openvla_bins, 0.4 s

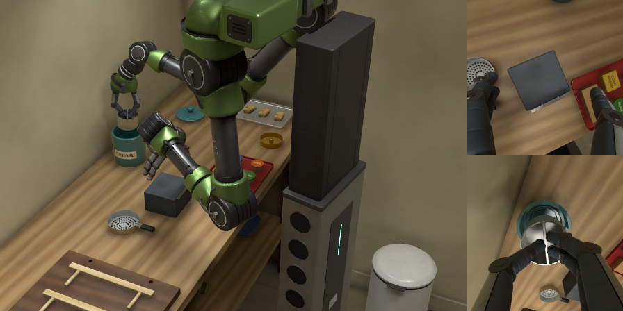R -363 -144 2321, 0 83 56, 99 -6 9, 0, tips 0 -8 145, 12 9 146, -12 9 146. L -202 26 2109, -16 59 79, 77 -42 47, 126, tips 0 75 145, 12 -74 147, -12 -74 147. Base. Camera 1355, 0 -83 -56

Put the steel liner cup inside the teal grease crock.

128 156 147 126 128 128 0 128 128 128 128 128 128 128 128 128 128 128 128 128 128 128 255 128 128 128 128 128 128 128 128 128 128 128 128
